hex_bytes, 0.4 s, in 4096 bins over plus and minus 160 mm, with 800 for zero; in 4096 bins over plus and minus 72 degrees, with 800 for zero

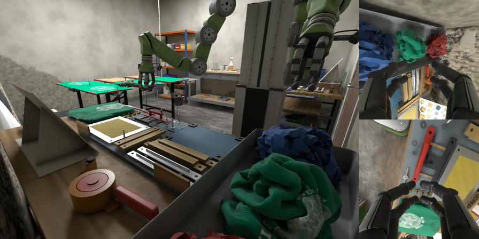R -187 169 994, -7 100 -2, -35 -4 -94, 7, tips 18 -14 145, 18 9 144, -18 9 144, -18 -9 144. L 305 50 438, -42 76 -49, -50 -65 -58, 49, tips 18 33 146, 18 -32 146, -18 -32 146, -18 33 146. Base. Camera 356, 0 33 94, 100 1 0

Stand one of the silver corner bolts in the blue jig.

9FC78D940840845954DFA8008197F78008008008008008008008008007FF8028048008008009C0800800800800800800800800800800800800800800800
